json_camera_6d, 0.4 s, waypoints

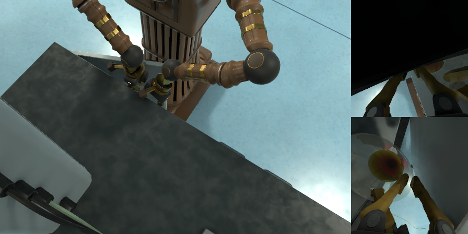R -144 -121 1110, -4 32 95, 42 -85 31, 7. L -114 -32 1091, -50 58 64, -75 -67 2, 2. Camera 1271, 4 -37 -93
{"right": {"position": [-0.144, -0.121, 1.110], "rotation": [-0.906, -0.411, 0.098, 0.421, -0.853, 0.309], "gripper": 0.007}, "left": {"position": [-0.114, -0.032, 1.091], "rotation": [-0.441, 0.471, -0.764, -0.746, -0.666, 0.020], "gripper": 0.002}}

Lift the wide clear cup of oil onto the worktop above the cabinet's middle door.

{"right": {"position": [-0.147, -0.140, 1.080], "rotation": [-0.931, -0.346, 0.118, 0.365, -0.878, 0.309], "gripper": 0.000}, "left": {"position": [-0.107, -0.052, 1.059], "rotation": [-0.403, 0.500, -0.766, -0.802, -0.596, 0.033], "gripper": 0.000}}
